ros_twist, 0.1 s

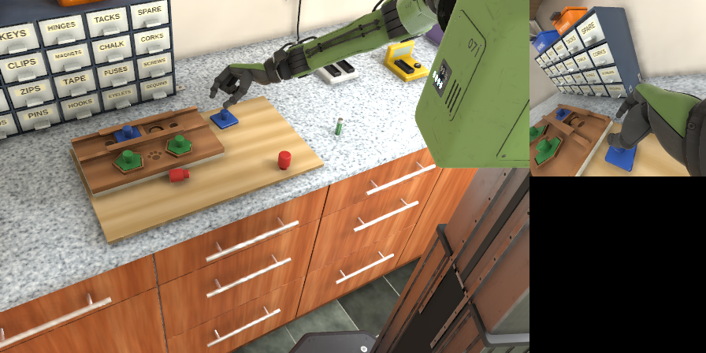R 387 -532 980, 63 50 -59, 63 -78 1, 21, tips 15 22 124, 15 72 125, 6 43 74, -10 40 66. Base. Camera 419 464 1722, -12 -69 -71, -99 9 8

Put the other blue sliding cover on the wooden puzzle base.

twist: {linear: {x: -0.036, y: 0.035, z: -0.070}, angular: {x: 0.00, y: -0.05, z: -0.06}}
gripper: {position: 0.021}
thumb: {thumb_x: 0.000, thumb_y: 0.000, thumb_z: 0.000}
index: {index_x: 0.000, index_y: 0.000, index_z: 0.000}
middle: {middle_x: 0.000, middle_y: 0.000, middle_z: 0.000}
ring: {ring_x: 0.000, ring_y: 0.000, ring_z: 0.000}
cmd_vel: {linear: {x: 0.000, y: 0.000}, angular: {z: 0.00}}
